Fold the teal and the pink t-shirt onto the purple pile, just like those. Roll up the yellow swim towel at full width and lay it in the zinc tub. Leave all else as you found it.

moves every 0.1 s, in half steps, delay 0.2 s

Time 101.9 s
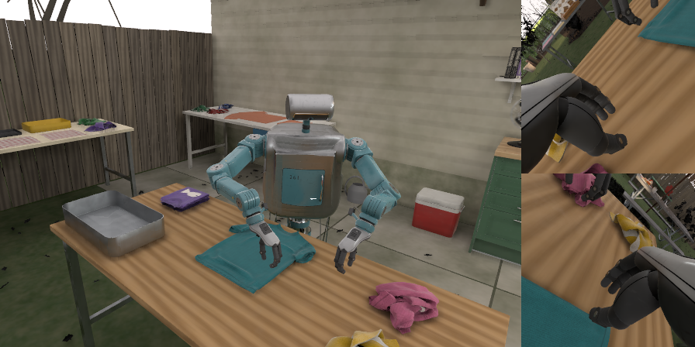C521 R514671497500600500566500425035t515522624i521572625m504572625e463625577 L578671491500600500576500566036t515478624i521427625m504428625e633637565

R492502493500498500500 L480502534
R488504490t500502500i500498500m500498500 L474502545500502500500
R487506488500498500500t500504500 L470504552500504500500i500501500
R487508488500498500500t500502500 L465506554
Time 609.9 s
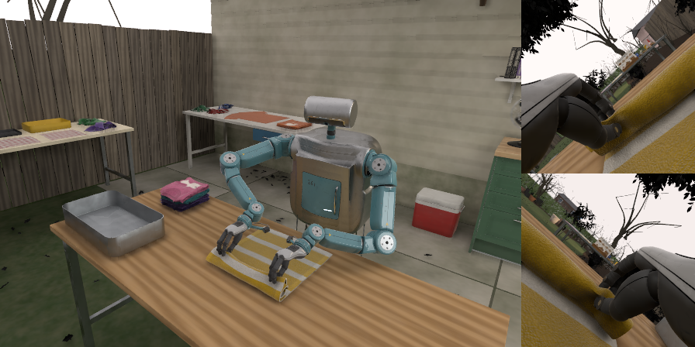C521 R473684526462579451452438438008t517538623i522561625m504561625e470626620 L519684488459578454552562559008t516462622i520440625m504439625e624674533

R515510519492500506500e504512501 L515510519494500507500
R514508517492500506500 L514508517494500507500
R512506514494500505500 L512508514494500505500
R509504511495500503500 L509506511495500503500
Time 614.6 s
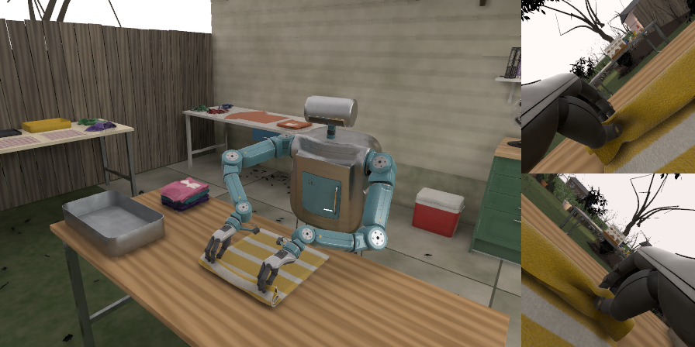C521 R465684516468586459448449432008t517537623i522560625m504561625e472623614 L511684477466586461557552564008t517462623i520440625m504440625e612667527

R517508522486500511500 L517508522486500512500
R517508522486500511500 L517508522486500512500
R518508522487500509500e500516508 L518508522488500511500
R517508520489500507500 L517506520489500507500
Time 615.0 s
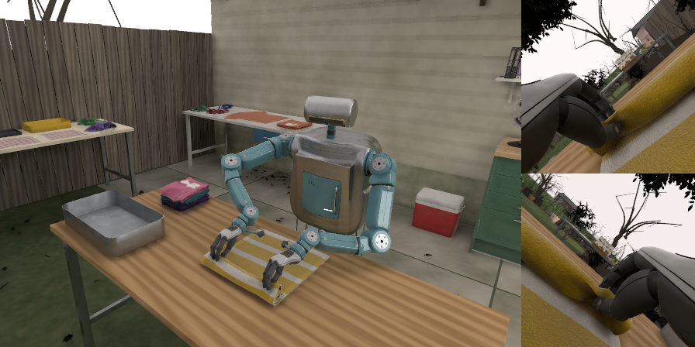C521 R468685520462578450453437438008t517538623i522560625m504561625e472629618 L514685482458578453552563558007t517462623i520440625m504440625e618673533

R512506514491500508500 L514506517492500506500
R509504511494500505500 L509504511494500505500
R508504509497500503500 L506504508496500505500
hold
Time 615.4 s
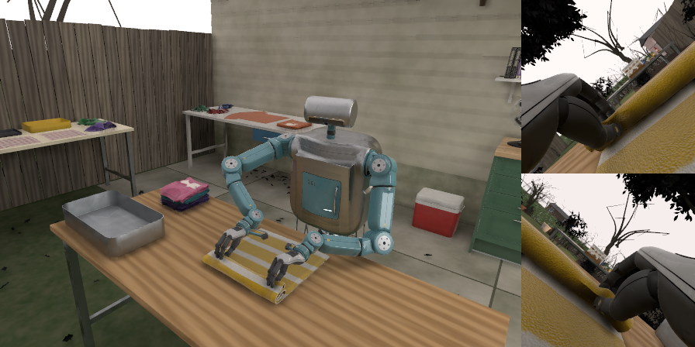C521 R471686523458573445456431443008t517538623i522560625m504561625e472632619 L517686485455573449549568554007t517462622i520440625m504440625e622676538

hold
hold
hold
L500500500501500498500
R500500500502500499500
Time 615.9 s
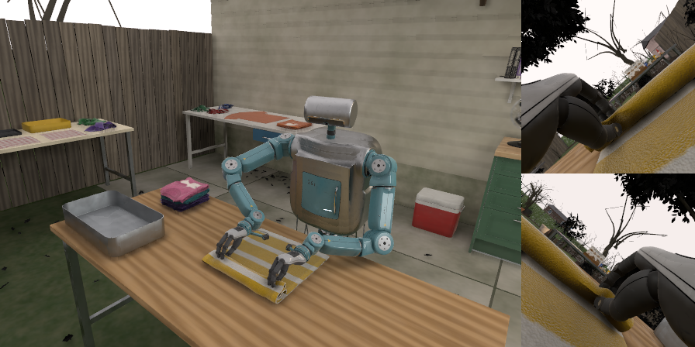C521 R471687524458572445456431443008t517538623i522560625m504561625e472632619 L517687485454572448547570554007t517462622i520440625m504440625e623677539

R499500502505500497500 L502500501503500497500
R501500502506500495500 L501500502506500495500
R502500501508500494500t500509498i499493498 L501498502509500492500
R502498501509500492500t500508498 L501500502509500490500
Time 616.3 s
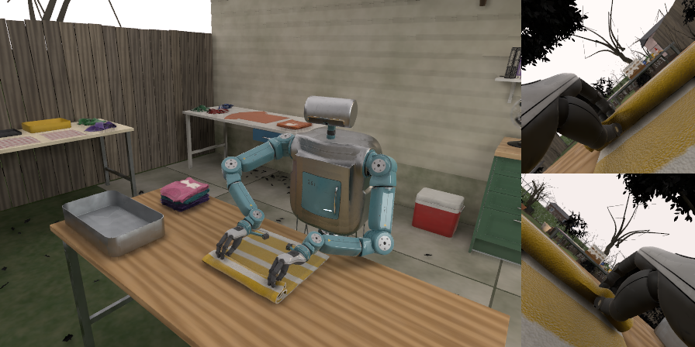C521 R471687524459574447455433441008t517538623i522560625m504561625e471631619 L518687486455574450549567556007t517462622i520440625m504440625e623676538

R501498502511500491500t499505499i499495499m500497499 L502500501511500491500t499495499i500506498m500503499
R501500502511500491500t499498500i500500499m500501500 L502498501511500491500t499503501i501500500m500499500
R501498502513500491500t499492500i500505500m500504500 L502498501511500491500t498508501i501495500m500496500e494486477
R501498502514500489500t499495500i500503500m500502500 L501500502512500489500t498507501i500496500
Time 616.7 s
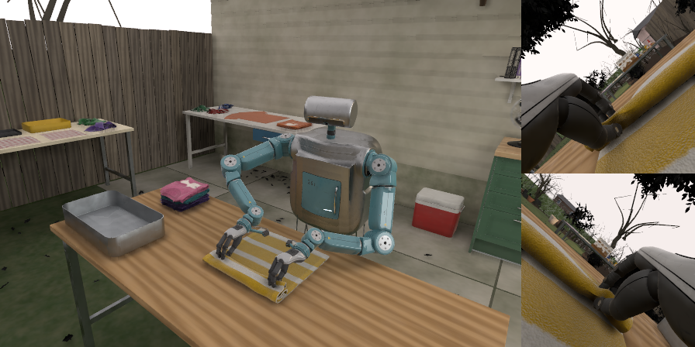C521 R472687524464580453451440436010t516536624i521560625m504561625e470629620 L518687486461581456553559560009t517464623i521440625m504439625e622674535

R501498502514500488500t499490500i500508501m500506500 L501498502514500488500t498510501i500492500m500493500
R501498502516500488500t500496500i500503500m500503500e495472496 L501498504514500488500t499505500i500497500m500497500
R503496503516500488500t500493500i500507500m500507500 L503494503517500486500t500507500i500494500m500494500
R505494504519500487500t500498500i500502500m500502500 L503494505517500484500t500501500i500499500m500498500
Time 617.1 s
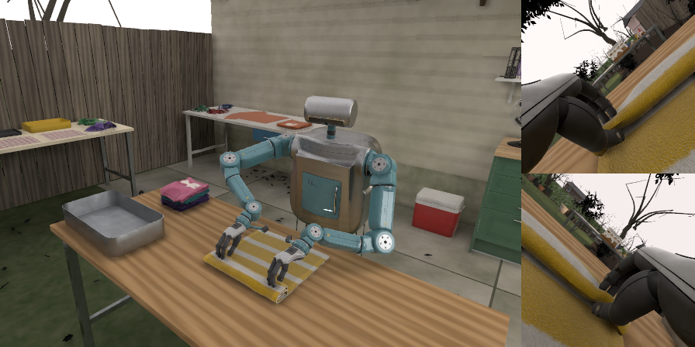C521 R472687525471588462446452431025t515527624i521567625m504566625e469624619 L519687487468587464558549565026t515474624i521433625m504433625e620672531

R503494503519500485500t500495500i500505500m500506500 L501492502517500484500t500505500i500495500m500495500
R500492500521500485500t500497500i500502500m500503500 L500492500520500483500t500502500i500497500m500497500
R497486497522500483500t500496500i500504500m500504500 L497488497522500483500t500503500i500496500m500497500
R493482494522500483500e502458486 L493484494520500481500m500498500
